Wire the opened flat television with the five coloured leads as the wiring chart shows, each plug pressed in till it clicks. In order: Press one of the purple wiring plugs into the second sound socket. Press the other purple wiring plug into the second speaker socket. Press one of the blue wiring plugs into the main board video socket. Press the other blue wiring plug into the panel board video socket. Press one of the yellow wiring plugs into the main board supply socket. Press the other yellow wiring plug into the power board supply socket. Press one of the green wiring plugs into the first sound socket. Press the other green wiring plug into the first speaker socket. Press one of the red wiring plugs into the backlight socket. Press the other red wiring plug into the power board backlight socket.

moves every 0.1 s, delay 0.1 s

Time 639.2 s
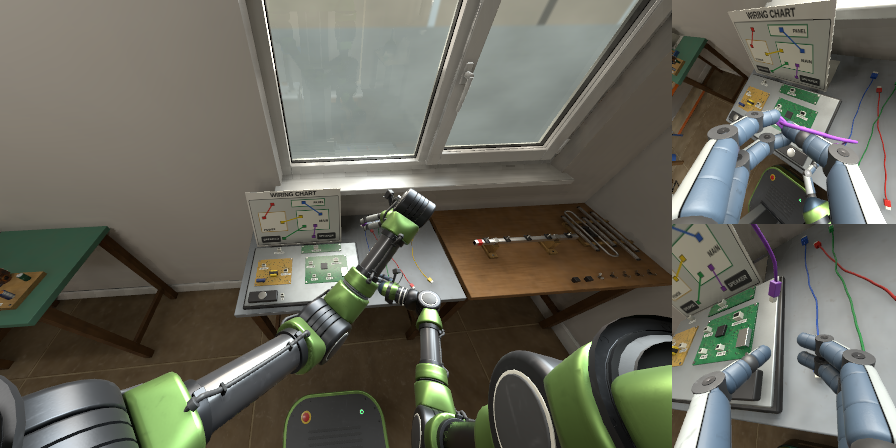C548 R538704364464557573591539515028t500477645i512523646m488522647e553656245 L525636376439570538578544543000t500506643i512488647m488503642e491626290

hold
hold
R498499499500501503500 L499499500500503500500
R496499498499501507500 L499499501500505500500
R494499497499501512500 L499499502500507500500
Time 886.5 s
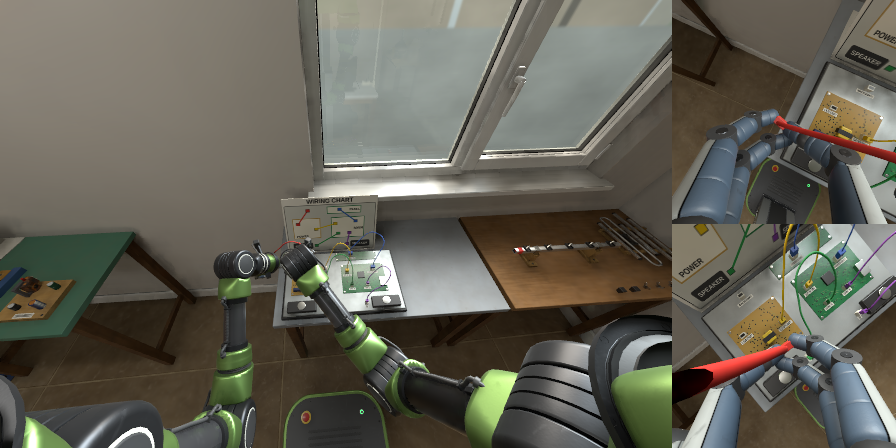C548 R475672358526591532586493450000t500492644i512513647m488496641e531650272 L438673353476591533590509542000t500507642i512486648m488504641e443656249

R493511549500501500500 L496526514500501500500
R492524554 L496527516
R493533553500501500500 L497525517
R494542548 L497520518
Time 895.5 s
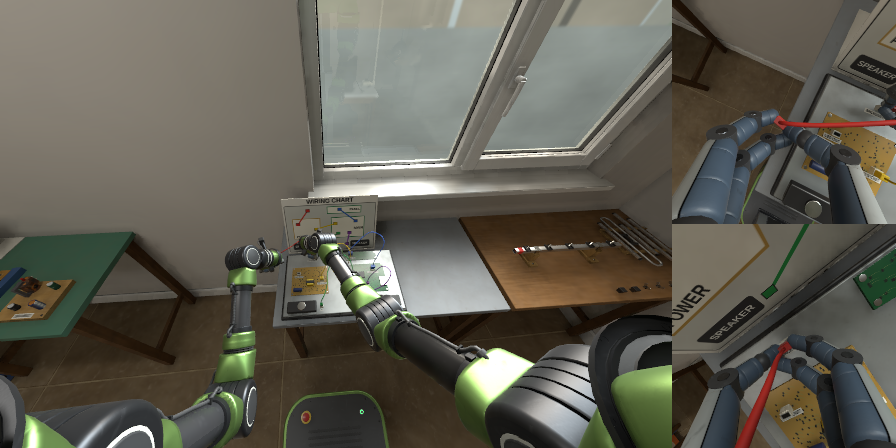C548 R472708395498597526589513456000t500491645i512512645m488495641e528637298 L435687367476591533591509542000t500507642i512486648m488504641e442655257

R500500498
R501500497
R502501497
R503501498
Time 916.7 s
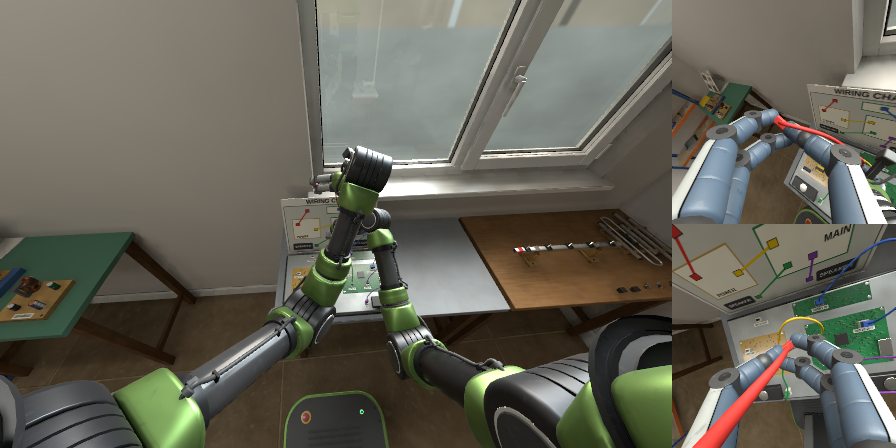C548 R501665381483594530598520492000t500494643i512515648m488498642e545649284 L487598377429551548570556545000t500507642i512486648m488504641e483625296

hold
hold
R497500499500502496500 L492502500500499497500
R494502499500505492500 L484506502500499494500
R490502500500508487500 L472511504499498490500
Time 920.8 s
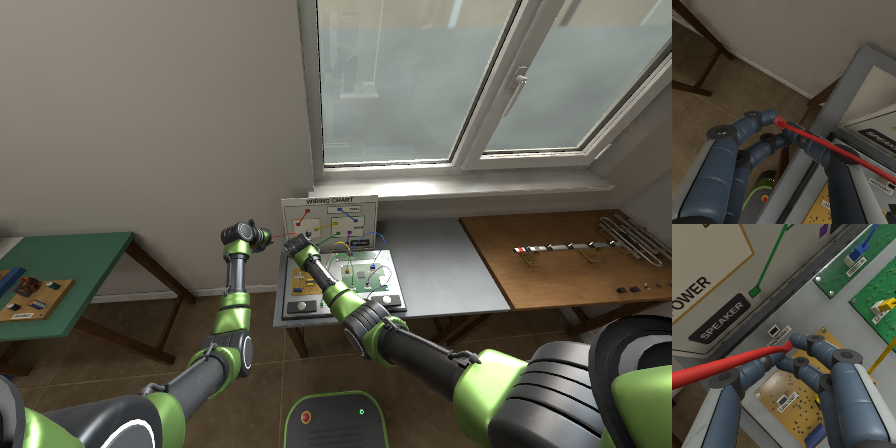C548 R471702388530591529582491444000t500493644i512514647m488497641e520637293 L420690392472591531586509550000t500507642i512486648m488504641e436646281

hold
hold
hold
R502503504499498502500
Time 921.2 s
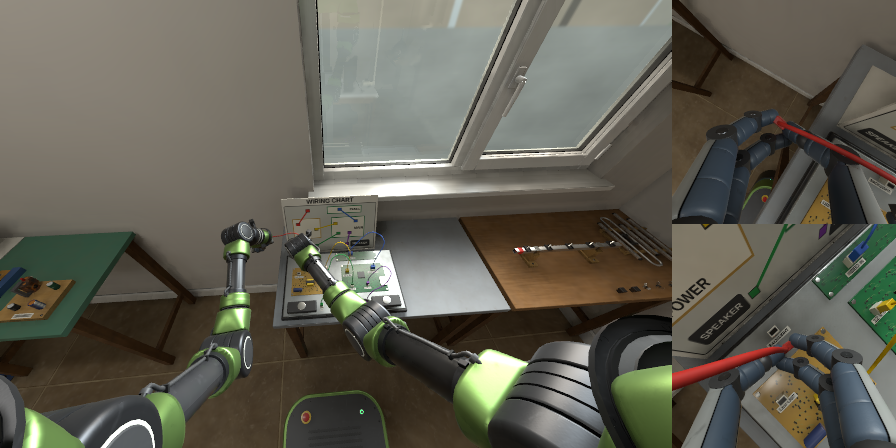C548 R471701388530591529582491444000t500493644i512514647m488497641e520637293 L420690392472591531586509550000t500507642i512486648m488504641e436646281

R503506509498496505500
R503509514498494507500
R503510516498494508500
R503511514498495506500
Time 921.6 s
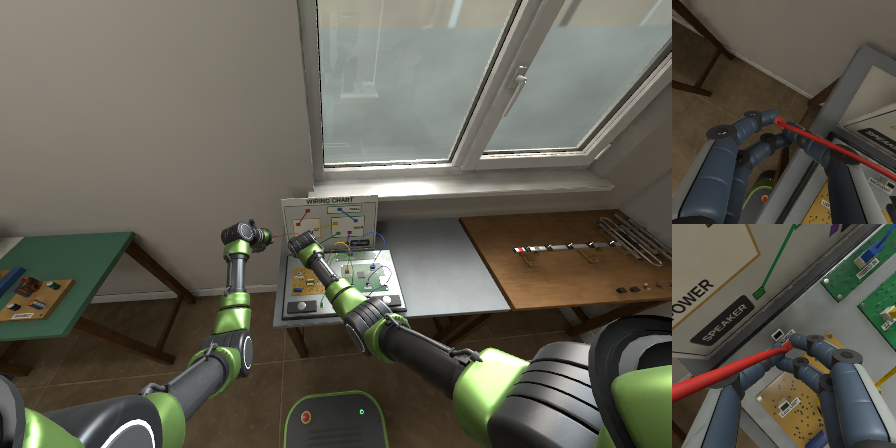C548 R471703391525593529585494447000t500493644i512514647m488497641e521636295 L420690392472591531586509550000t500507642i512486648m488504641e436646281

R502510510
R501508506 L501499499
R500507502
hold
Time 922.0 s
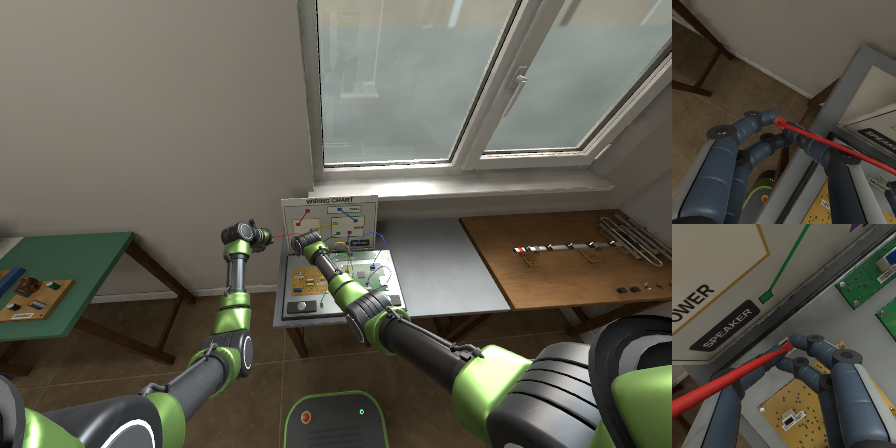C548 R471707395520594528587496450000t500493644i512514647m488497641e521634299 L420690391472591531586509550000t500507642i512486648m488504641e436646280

R500502499t500521489
R500501498
R501501497
R502500497
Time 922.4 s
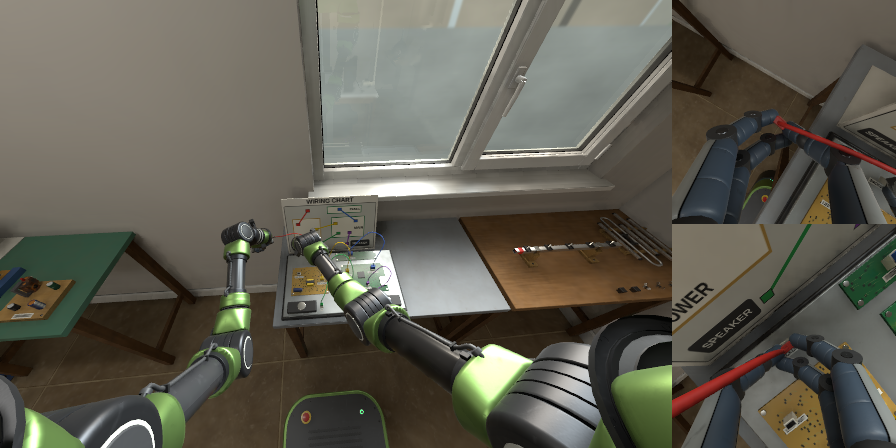C548 R471708395520594528587496451000t500492644i512514647m488497641e521633300 L420690392472591531586509550000t500507642i512486648m488504641e436646280

R503501498
R504501499
R503501500
R502500501
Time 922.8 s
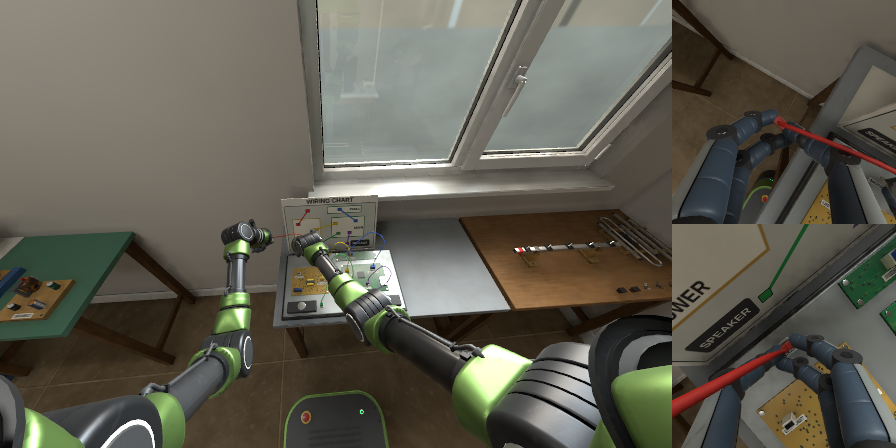C548 R472708395520594528587496451000t500492644i512514647m488497641e521633299 L420690392472591531586509550000t500507642i512486648m488504641e436646281

R501501501
R500501501
R499501500
R499501499
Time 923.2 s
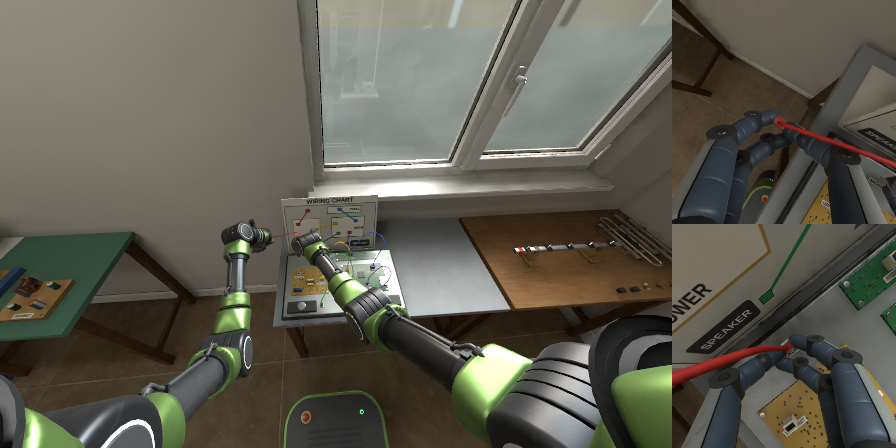C548 R471708395520594528587496451000t500492644i512514647m488497641e521633300 L420690392472591531586509550000t500507642i512486648m488504641e436646281

R499501497
R500502497
R501502496
R503502497
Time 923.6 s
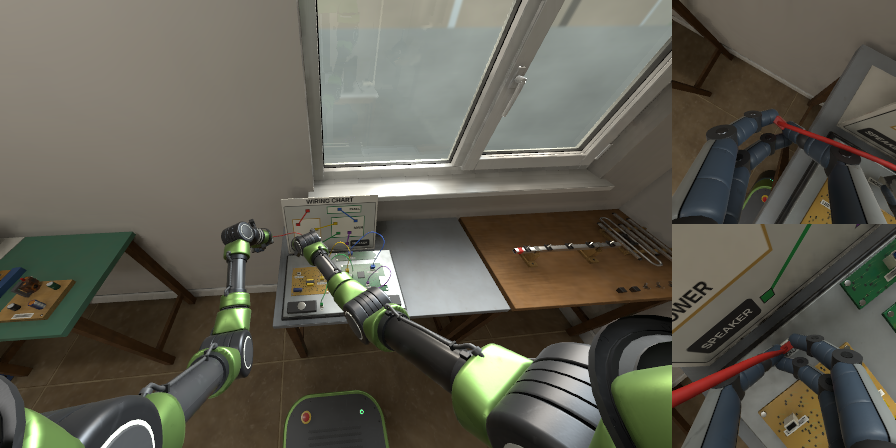C548 R471709395520594528587496450000t500492644i512513647m488496641e520632300 L420690392472591531586509550000t500507642i512486648m488504641e436646281

hold
R503503499
R503503499
hold
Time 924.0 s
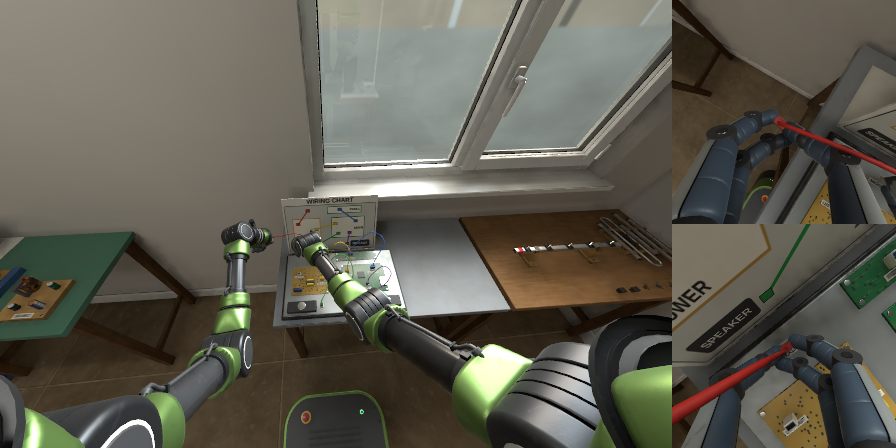C548 R471709395520594528587497451000t500492644i512513646m488496641e521633300 L420690392472591531586509550000t500507642i512486648m488504641e436646281

R502504499
hold
R502505498
hold
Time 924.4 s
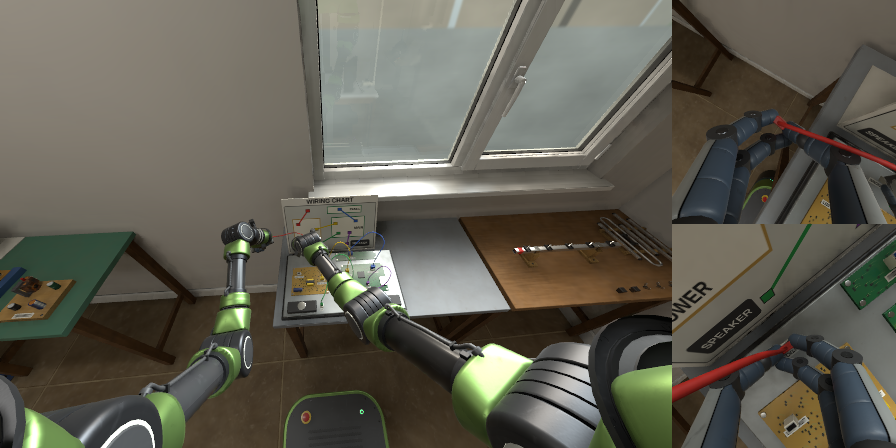C548 R471709396520594529587497451000t500492644i512513646m488496641e520632301 L420690392472591531586509550000t500507642i512486648m488504641e436646281

hold
R503504497500499500500
R503505497500498500500
R504506496
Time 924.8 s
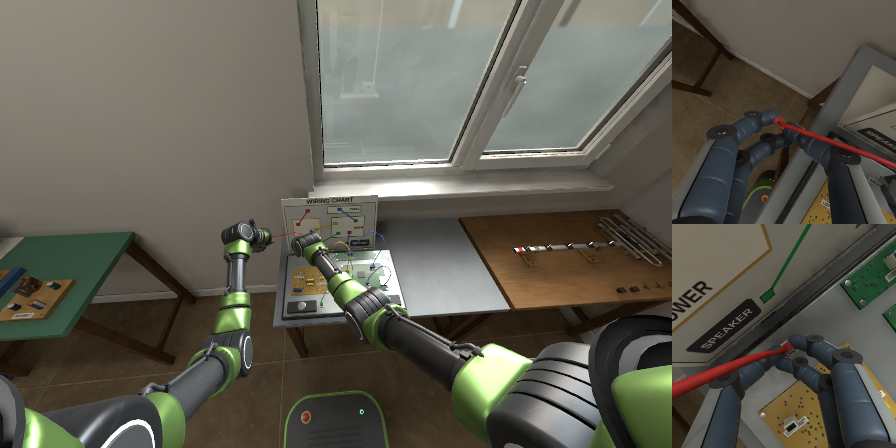C548 R471709395520594529587497451000t500492644i512513646m488496641e521633300 L420690392472591531586509550000t500507642i512486648m488504641e436646281

R504507497
R504508497
R504509497
R504510497
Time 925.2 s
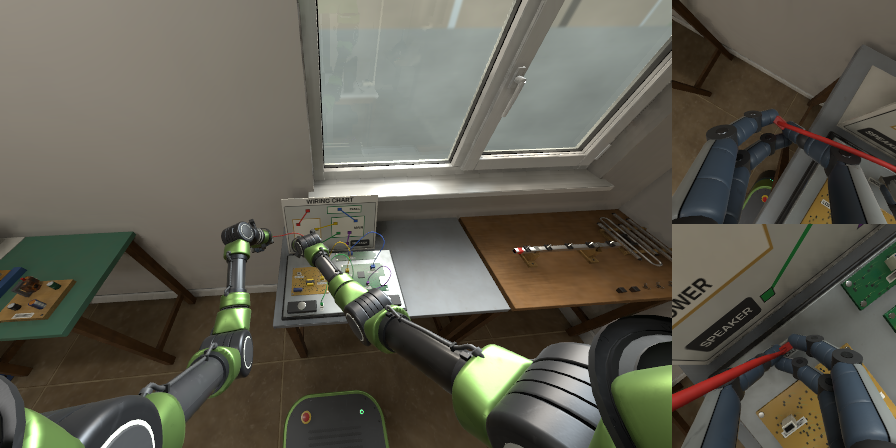C548 R471709395519593530588497452000t500491644i512513646m488496641e521633300 L420690392472591531586509550000t500507642i512486648m488504641e436646281

R504511497
hold
Rt500529481i500474488
hold
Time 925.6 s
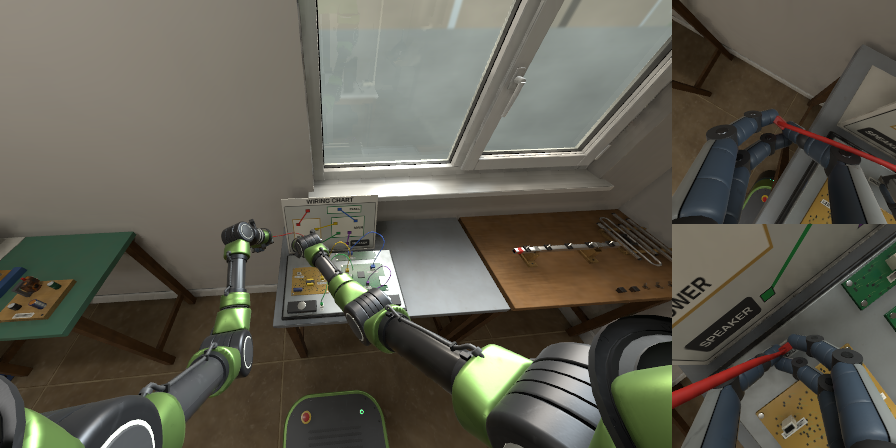C548 R471709396519593530588497452000t500491644i512512645m488496641e521633301 L420690392472591531586509550000t500507642i512486648m488504641e436646282

R504510497
Rt500526484i500471487
hold
hold
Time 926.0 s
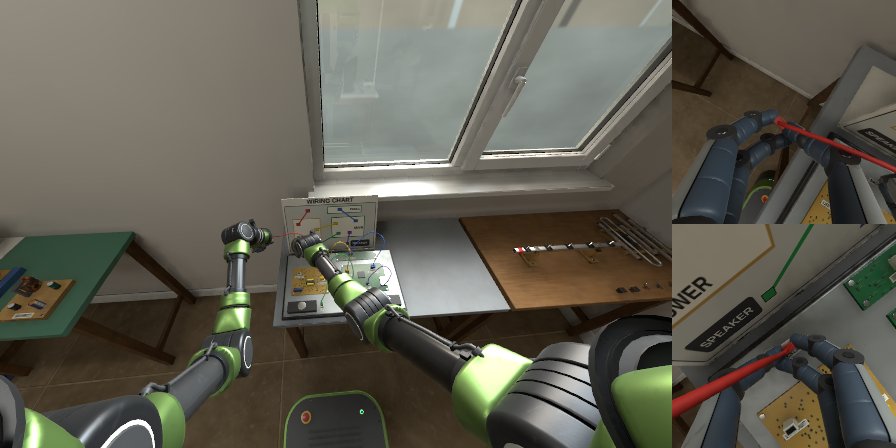C548 R471710396519593530588497452000t500494643i512515647m488496641e521633300 L420690392472591531586509550000t500507642i512486648m488504641e436646281

R505506496t500525485i500469485
R504504497
R504502497
R504501498
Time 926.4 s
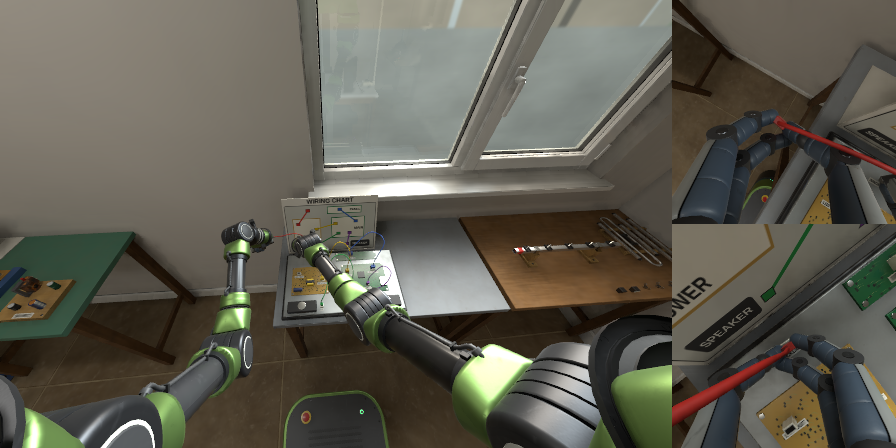C548 R471709395520593530588497452000t500494643i512515647m488496641e521633300 L420690392472591531586509550000t500507642i512486648m488504641e436646281

hold
R504501498
Rt500524486m500490494
hold
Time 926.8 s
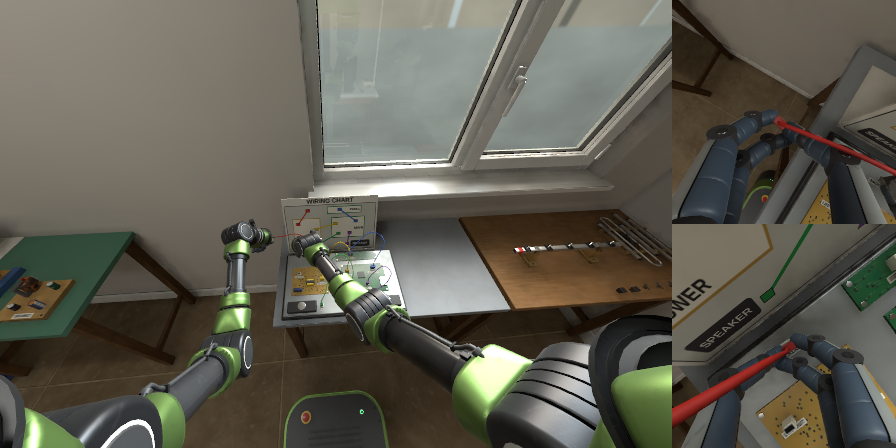C548 R471709395519594529588497452000t500494643i512515647m488496641e521633300 L420690392472591531586509550000t500507642i512486648m488504641e436646281

R504502498
hold
Ri500468483
R503502498
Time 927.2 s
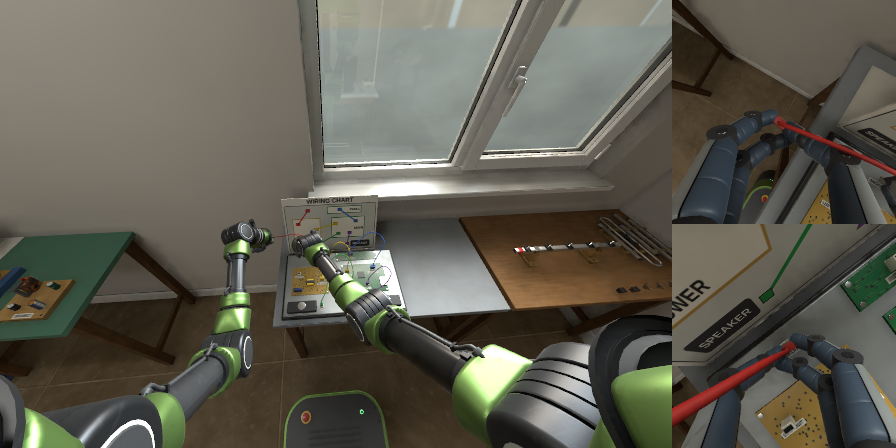C548 R472709395519594529588497452000t500494643i512515647m488496641e521633299 L420690392472591531586509550000t500507642i512486648m488504641e436646281

hold
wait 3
R502502499t500523487
hold
hold
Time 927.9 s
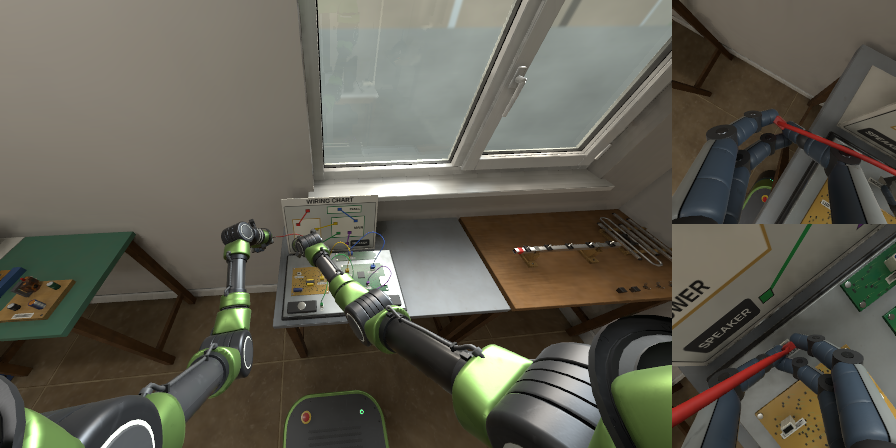C548 R472709395519594529588497452000t500494643i512515647m488496641e521633300 L420690392472591531586509550000t500507642i512486648m488504641e436646281

hold
hold
R502502499499500499500i500467482
R502502499500500497500
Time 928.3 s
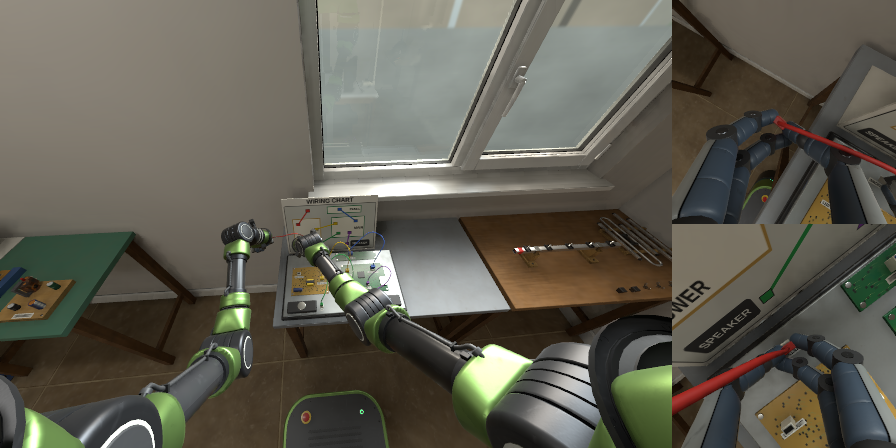C548 R472709395520594529588497452000t500494643i512515647m488496641e521633300 L420690392472591531586509550000t500507642i512486648m488504641e436646281

R501503499500500496500
R501503498501499495500
R501503498501499495500
R501503498501499495500
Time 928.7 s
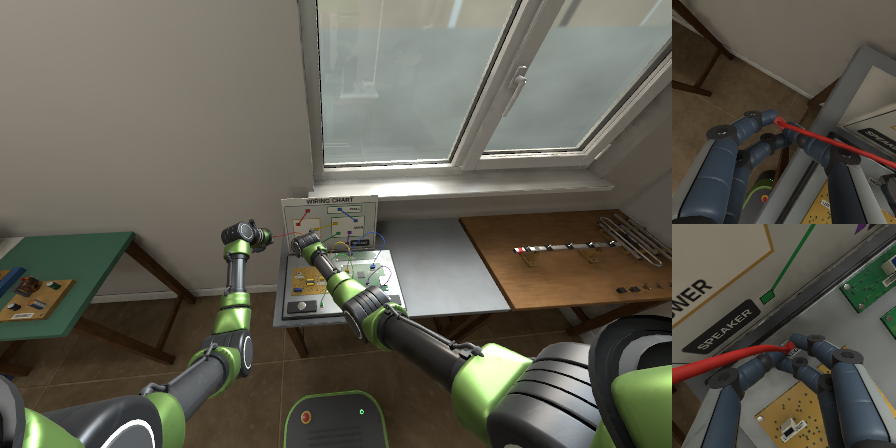C548 R471709396523593530588493453000t500494643i512515647m488496641e520632301 L420690392472591531586509550000t500507642i512486648m488504641e436646281

R501503498500500495500t500522488
R501503498500500495500
R501504498500500495500
R502504498501499495500
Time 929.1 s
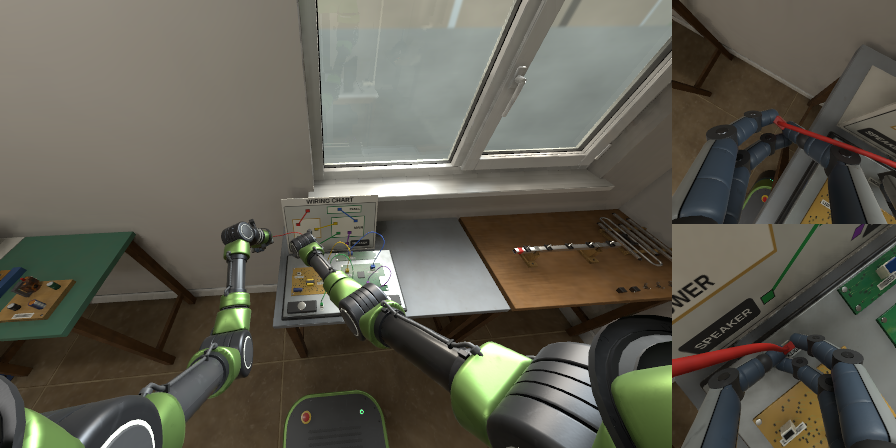C548 R471709396528591531587489453000t500494643i512515647m488496641e518630302 L420690392472591531586509550000t500507642i512486648m488504641e436646281

hold
hold
Ri500466481
hold
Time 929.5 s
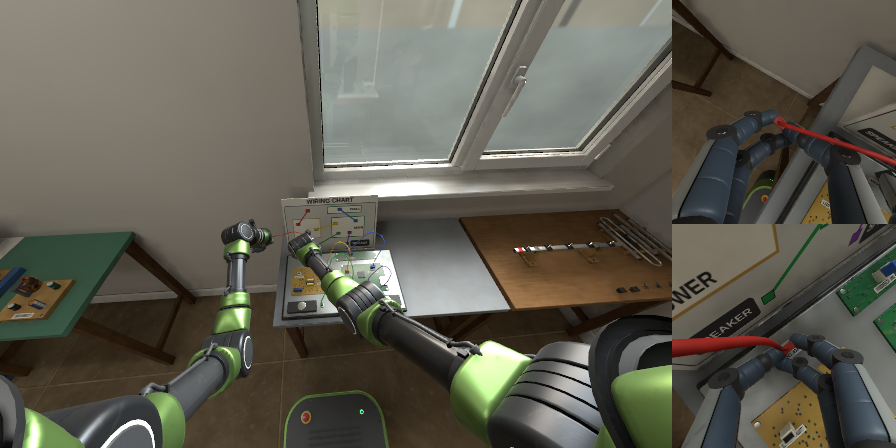C548 R471710396531590532587486453000t500494643i512515647m488496641e516629302 L420690392472591531586509550000t500507642i512486648m488504641e436646281

hold
R503503497
hold
R503504496
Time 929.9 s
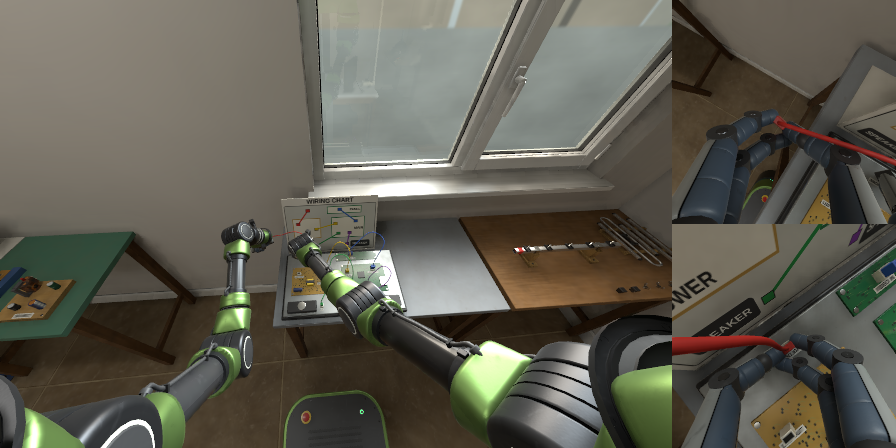C548 R471710395531589532587486453000t500493643i512515647m488496641e516629302 L420690392472591531586509550000t500507642i512486648m488504641e436646281

R503505496
R504506497t500522489i500466480
R504508497
R504509497
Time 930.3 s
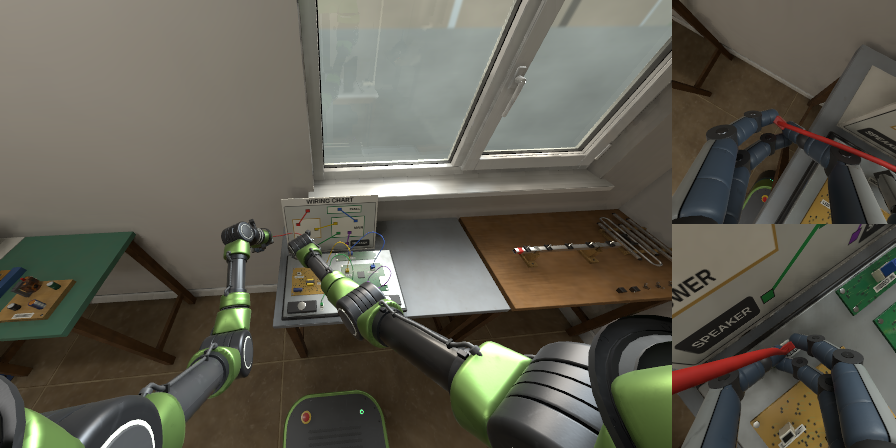C548 R471710395531589532587486454000t500493644i512514646m488496641e516629302 L420690392472591531586509550000t500507642i512486648m488504641e436646281

R504509497
hold
hold
hold
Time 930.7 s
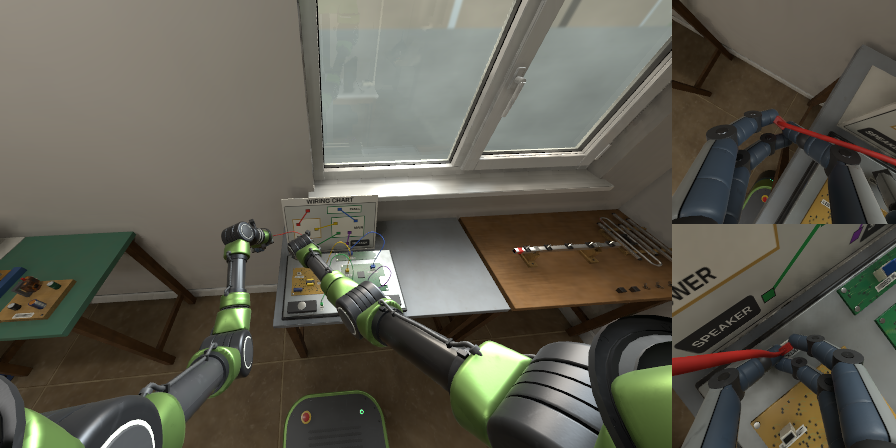C548 R471710396531589533588486454000t500492644i512513646m488495641e516629303 L420690392472591531586509550000t500507642i512486648m488504641e436646281

hold
Rt500524486i500468482
hold
R504504498
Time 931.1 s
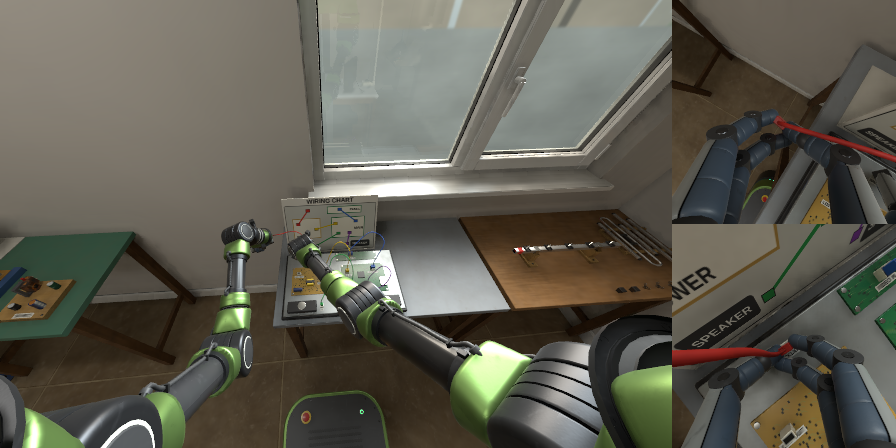C548 R471710396531589533587486454000t500492644i512513645m488495641e516629303 L420690392472591531586509550000t500507642i512486648m488504641e436646281

R504502498
R504502498499500503500
R504502498500499506500
R505502498500499508500
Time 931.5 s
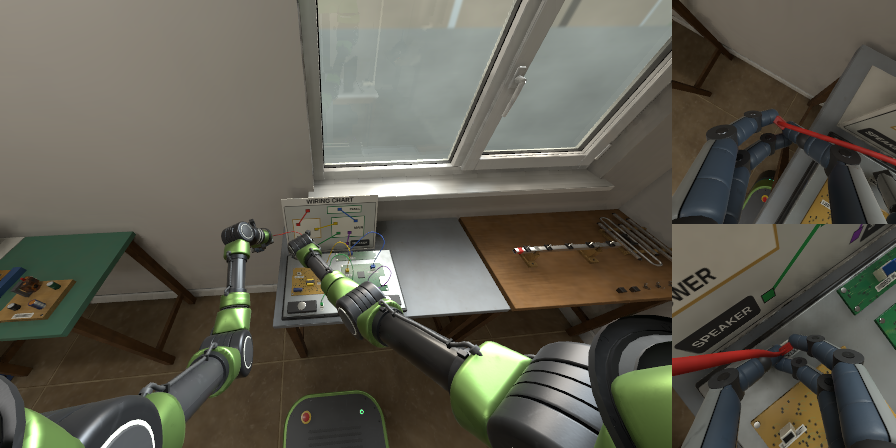C548 R471710395529590532588488454000t500492644i512513646m488495641e517630301 L420690392472591531586509550000t500507642i512486648m488504641e436646281

R505502498501498510500
R505503498501498510500
R505503498501498510500
R505503498501499510500
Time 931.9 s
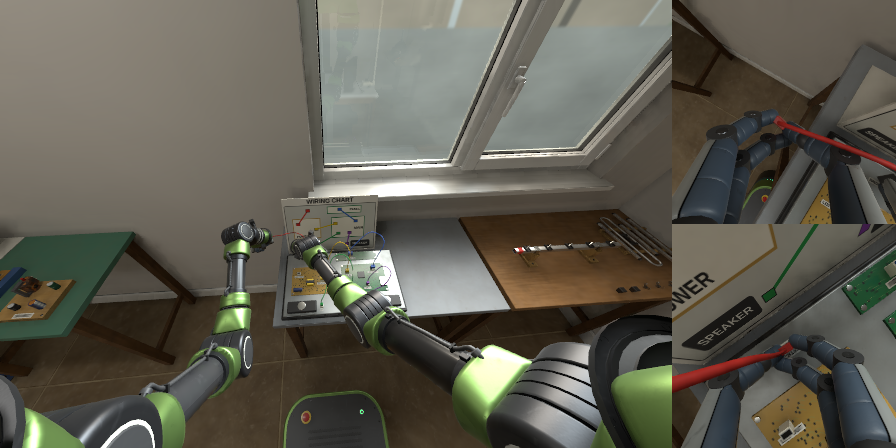C548 R471710395520592534589498455000t500492644i512513646m488495641e521635298 L420690392472591531586509550000t500507642i512486648m488504641e436646281

R505504498501499510500
R505504498501498510500
R505504498501498509500
hold
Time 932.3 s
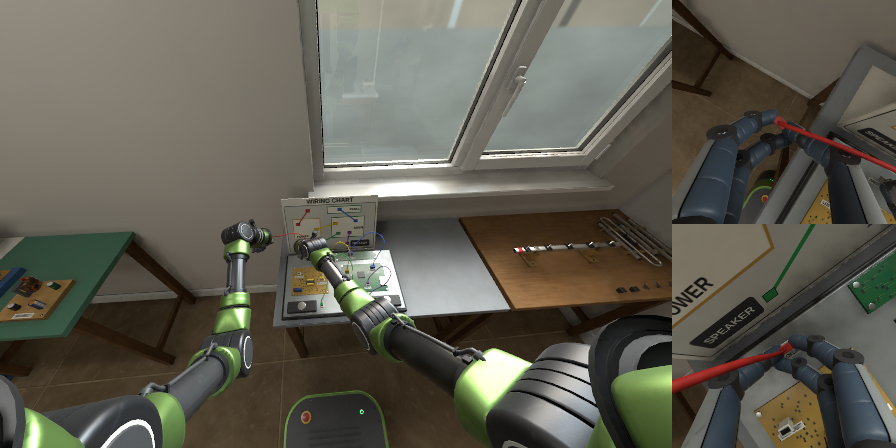C548 R472709395510593536590507457000t500492644i512513646m488495641e526638295 L420690392472591531586509550000t500507642i512486648m488504641e436646281

hold
R502505498500500502500
R502505498
hold
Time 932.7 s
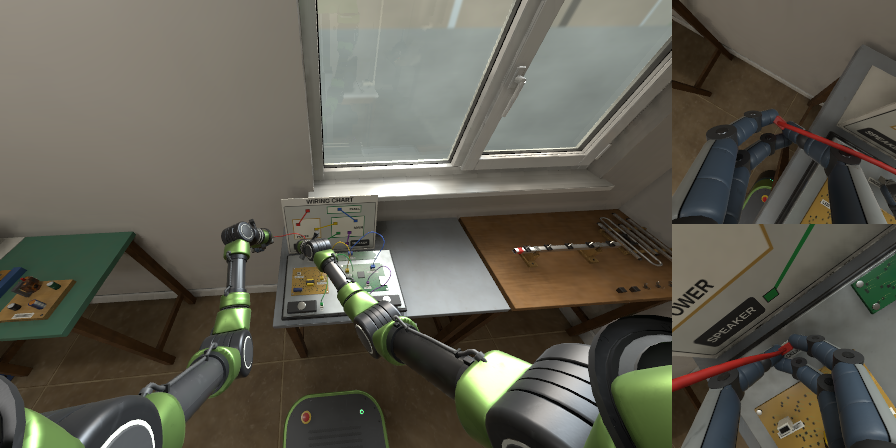C548 R472709395507593537590510458000t500492644i512513646m488495641e527639295 L420690392472591531586509550000t500507642i512486648m488504641e436646281

hold
R502506498
R502507498
R502509498
R502510497
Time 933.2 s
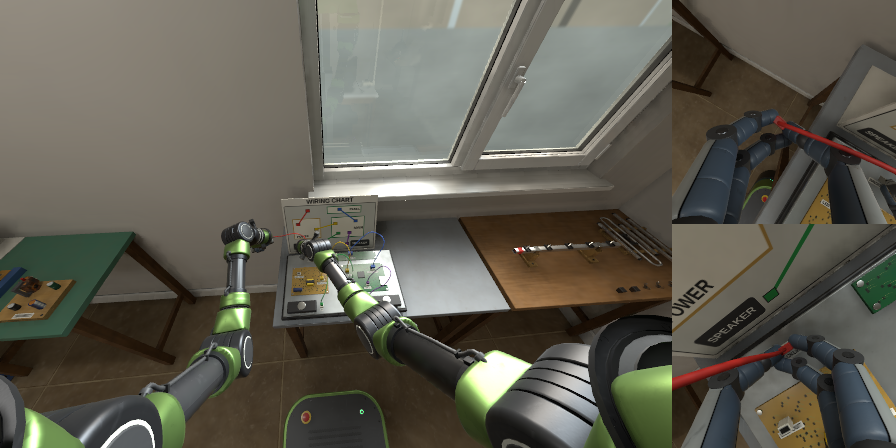C548 R472709395506593537590511458000t500492644i512513646m488495641e527639295 L420690392472591531586509550000t500507642i512486648m488504641e436646281

R502511497
R502512497
Rt500528482i500473488
hold
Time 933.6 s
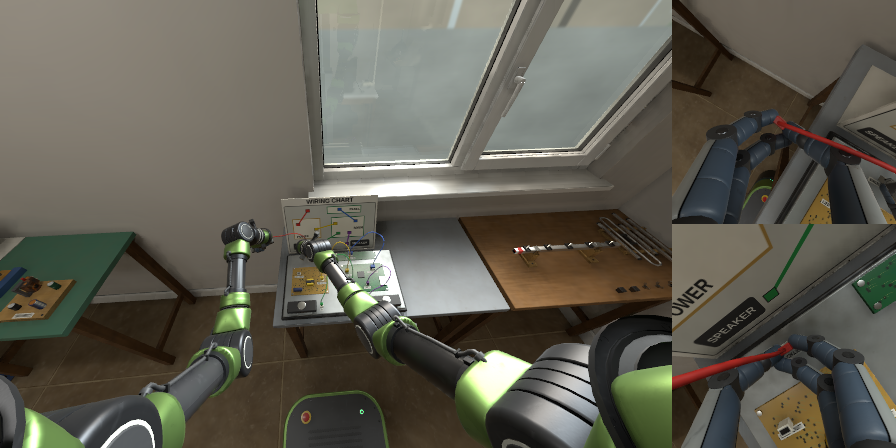C548 R472710396506593537590511458000t500492644i512513645m488495641e526639295 L420690392472591531586509550000t500507642i512486648m488504641e436646282

hold
hold
hold
R503503497
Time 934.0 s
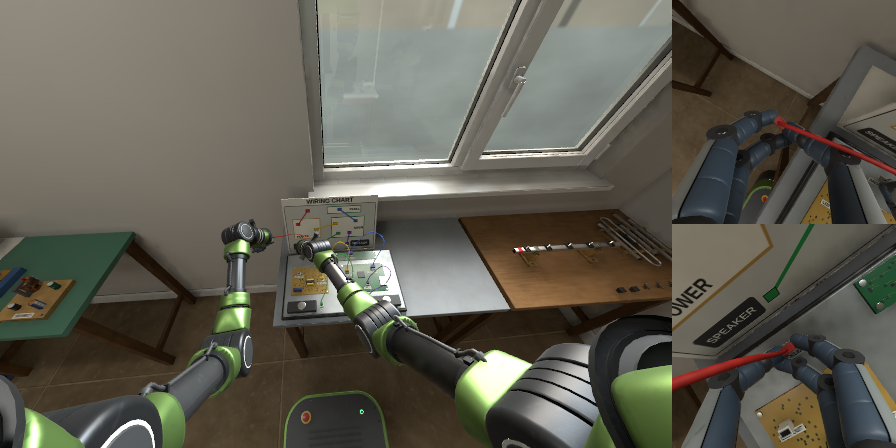C548 R472710396506592538590511458000t500494642i512515646m488495641e526639295 L420690392472591531586509550000t500507642i512486648m488504641e436646282

R503497497
R503490496
R502484495t500525485i500470486 L501497500
R500478493 L502488499499499500500
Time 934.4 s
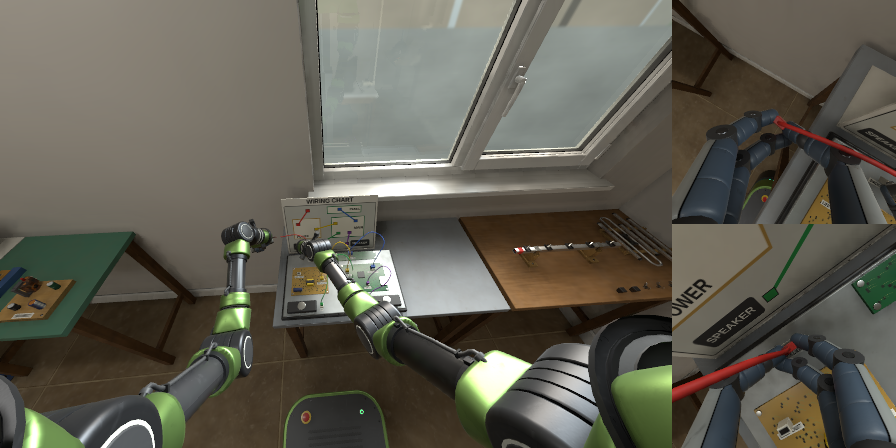C548 R472709394506593536590510458000t500495642i512516648m488496641e527640293 L420690392472591531586510550000t500507642i512486648m488504641e436646281

R497475489500500501500t500523486i500468484 L503476498498498501500
R494471486500500499500 L505463494496500505500
R491467483499498496500 L508453489495502510500
R491469482499497492500 L511446486496504514500
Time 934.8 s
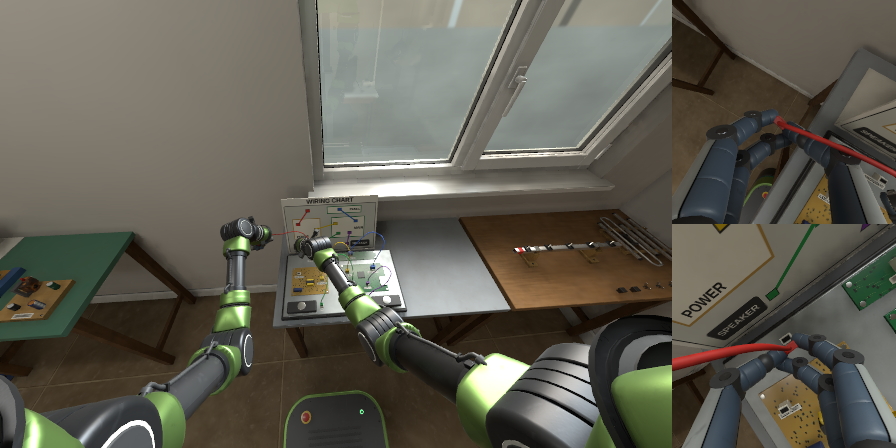C548 R471703392506593536590511458000t500495642i512516648m488496641e528642290 L420685391471591529585511551000t500507642i512486648m488504641e436646282

R492473482498497490500 L512442484498504515500
R493479482498497490500 L514441484500504515500
R493481482498497491500 L514441483501503515500
R493482484499497493500 L517441482502503515500
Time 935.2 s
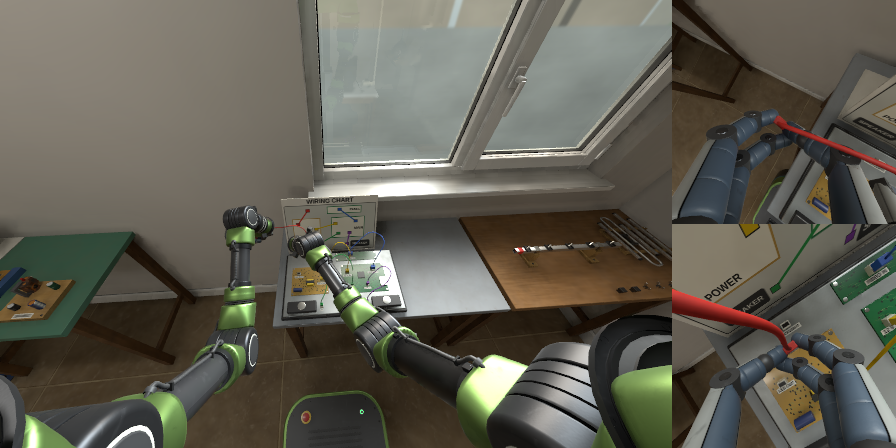C548 R468693386514593535592501461000t500495642i512516648m488496641e526642288 L424666387457586528585527546000t500507642i512486648m488504641e441645283

R492481485499497494500 L519442480503502515500
R493481486499497496500 L522443480504502514500
R492482486499497497500 L525445480504502514500
R493484487500496498500 L528446482505503514500
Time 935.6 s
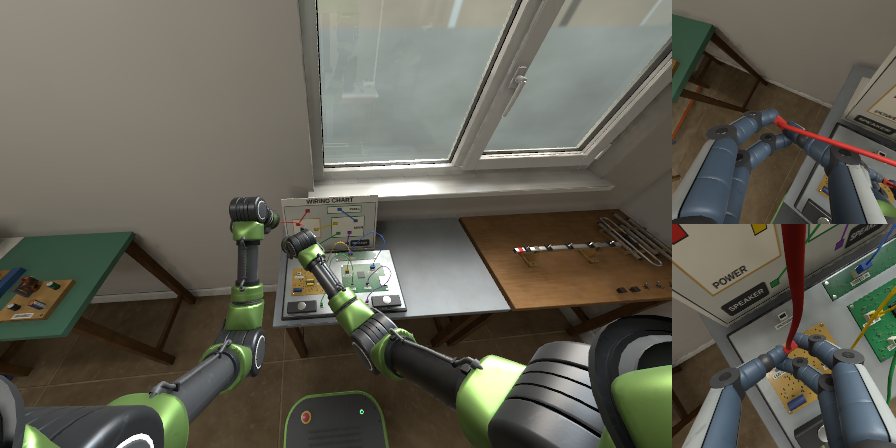C548 R466689382518592534593495463000t500495642i512516648m488496641e524642287 L428650382447578532581537545000t500507642i512486648m488504641e444646283

R494486487500495499500 L531447483505504514500
R494488488500494499500 L533448483506504513500
R494489488500493500500 L535450483506504512500
R495491490500494500500 L532456484506504510500
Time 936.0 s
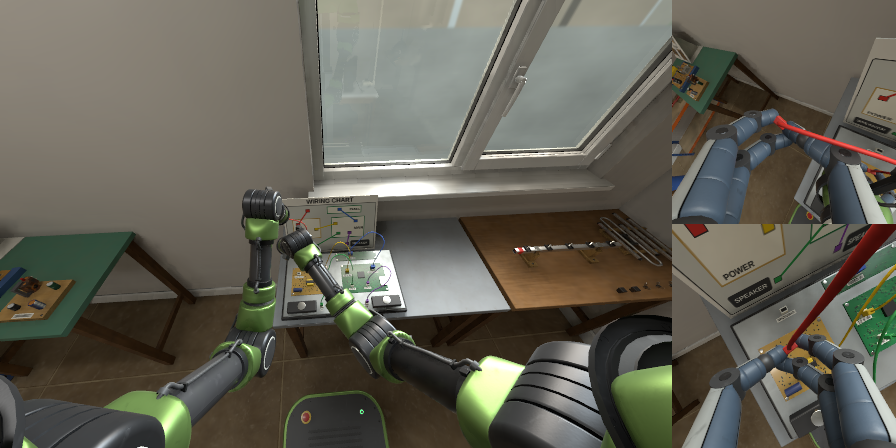C548 R464684378518592535595493469000t500495642i512516648m488496641e524643285 L438631376437566540577547544000t500507642i512486648m488504641e452644284

R496493491500494501500t500522487i500467483 L529463486506504509500
R496495493500495501500 L523471488505503507500
R497496495500496501500 L518478491503502505500
L512485494502501503500
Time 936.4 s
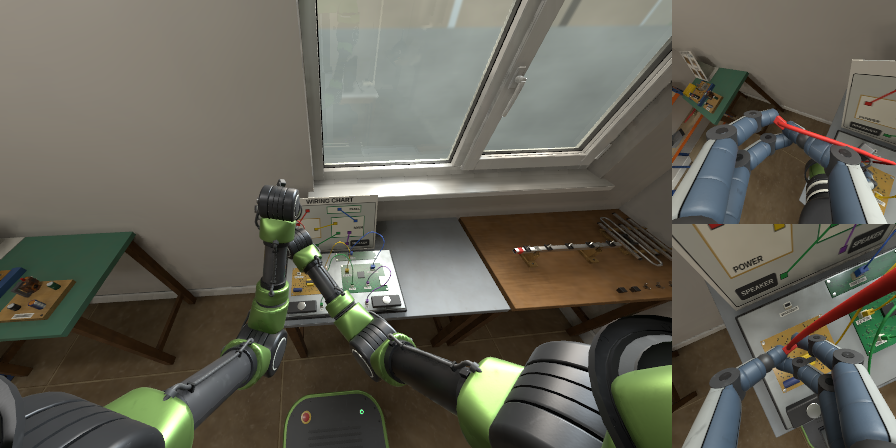C548 R462682376516592536596494474000t500495642i512516648m488496641e524643284 L446620373433559545574551544000t500507642i512486648m488504641e456644285

R499498498
hold
L501499498
hold
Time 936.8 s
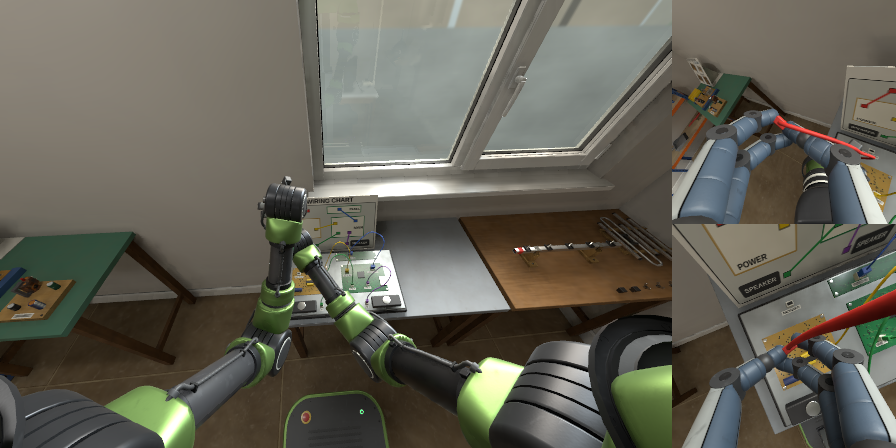C548 R461681375514592537597494476000t500495642i512516648m488496641e524644284 L449617372432556547573552544000t500507642i512486648m488504641e458643285

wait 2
Rt500517490i500474488m500493495
Rt500506497i500491497m500497499
Rt500499500i500501500m500501500
Rt500498500i500502500m500502500
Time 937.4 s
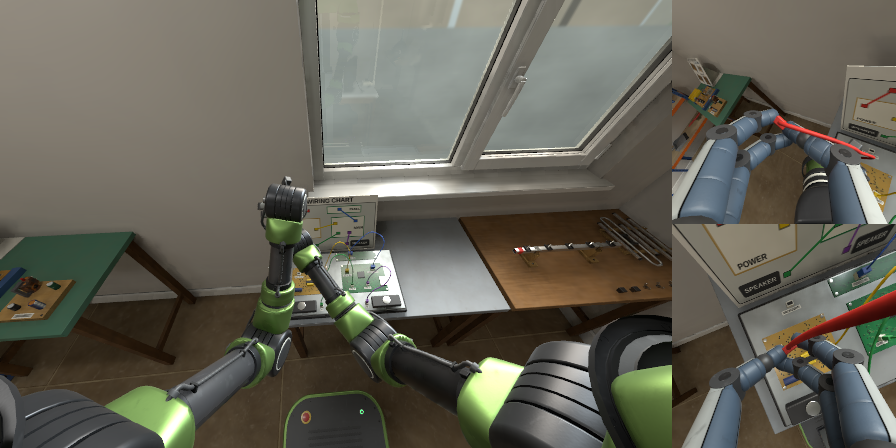C548 R461681375514592537597494476000t500494643i512516648m488497641e524644284 L449617372432556547573552544000t500507642i512486648m488504641e458643285

Rt500498499i500503499m500503500
Rt500497500i500503500m500504501
Rt500487502i500510499m500520504
Rt500486502i500507499m500522505
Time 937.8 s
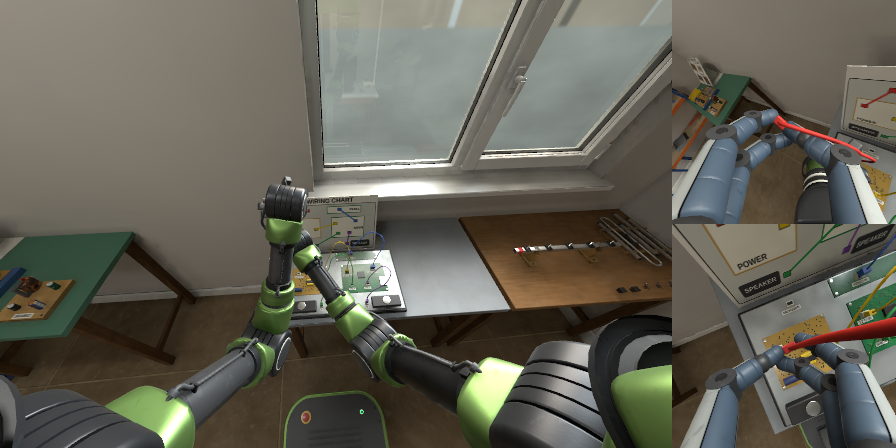C548 R461681375514592537597494476000t500491642i512520648m488498640e524644284 L449617372432556547573552544000t500507642i512486648m488504641e458643285

Rt500488502i500502499m500519504
Ri500498499m500511502
Rt500497501
Rm500503501
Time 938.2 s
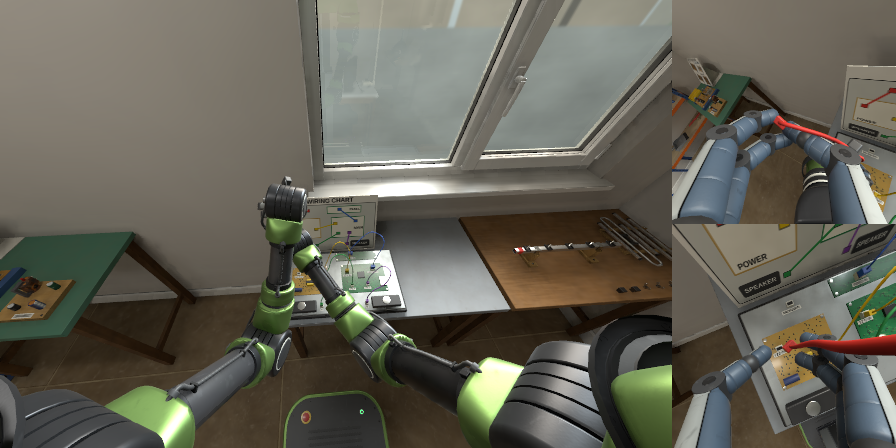C548 R461681375514592537597494476029t500477645i512525647m488521646e524644284 L449617372432556547573552544000t500507642i512486648m488504641e458643285

hold
hold
R500500499
R497503497502498502500
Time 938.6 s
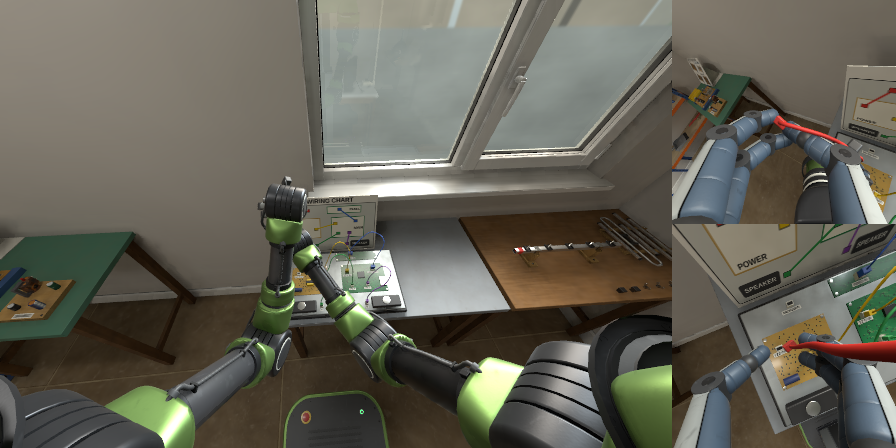C548 R461681375514592537597494476030t500476646i512524647m488523647e524644284 L449617372432556547573552544000t500507642i512486648m488504641e458643285

R494507494505495504500
R491512489509492507500
R489515485512490509500
R488516481514489511500
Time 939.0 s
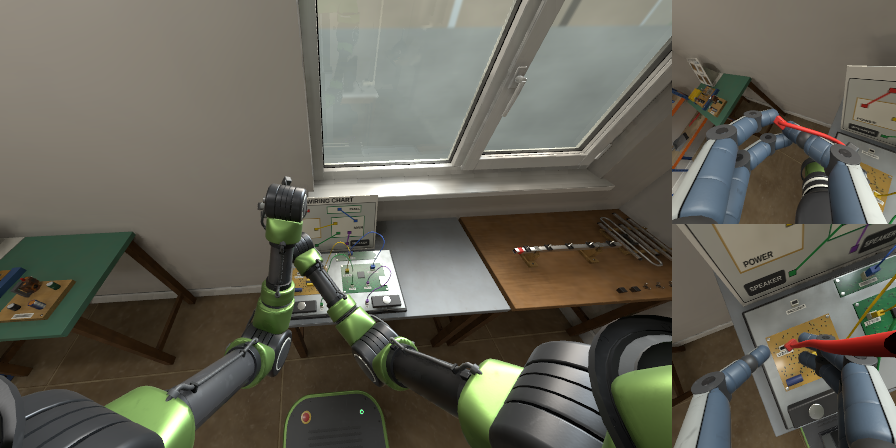C548 R460683374510591541598498480030t500476646i512524647m488523647e526645282 L449617372432556547573552544000t500507642i512486648m488504641e458643285

R489515479515489512500
R492513478516491513500
R497510477517492513500
R502506476518494513500
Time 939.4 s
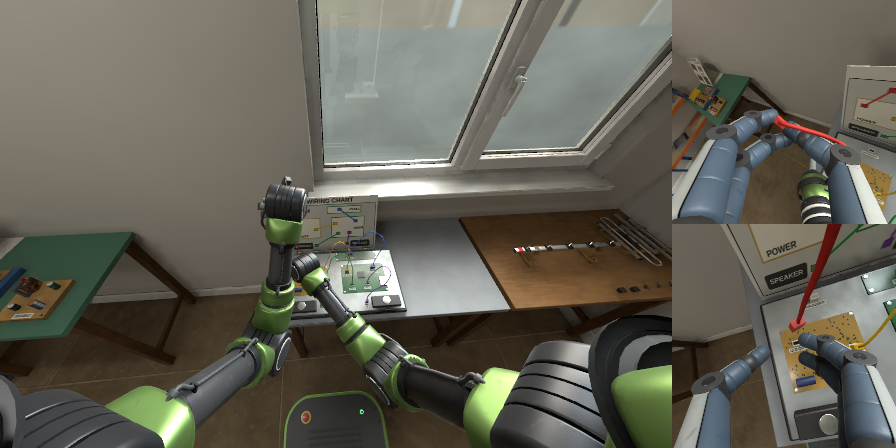C548 R455688368492582556599514493030t500476646i512524646m488523647e535652269 L449617372432556547573552544000t500507642i512486648m488504641e458643285

R507504474519496512500
R512501475518499512500
R516499476517501510500
R518497480515502509500
